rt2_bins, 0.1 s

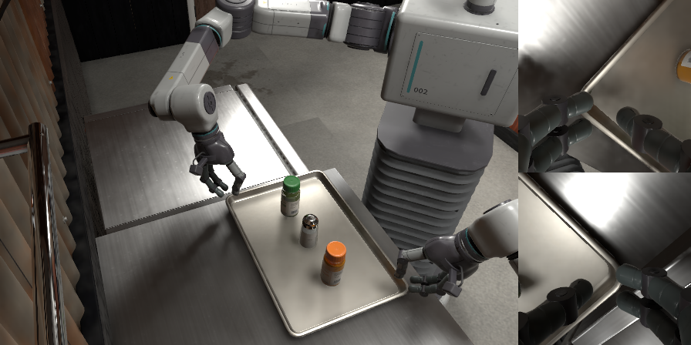R 555 -432 963, -1 26 -96, -1 -96 -26, 17, tips 0 -18 146, 12 17 146, -12 17 147. L 638 -1 963, 0 -46 -89, 1 -89 46, 18, tips 0 18 145, 12 -17 146, -12 -17 146. Camera 1189 -88 1700, -67 -28 -69, -39 92 0

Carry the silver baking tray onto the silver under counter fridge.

0 128 128 127 128 128 128 219 128 128 128 128 128 128 128 128 128 128 128 128 128 128 128 220 128 128 128 128 128 128 128 128 128
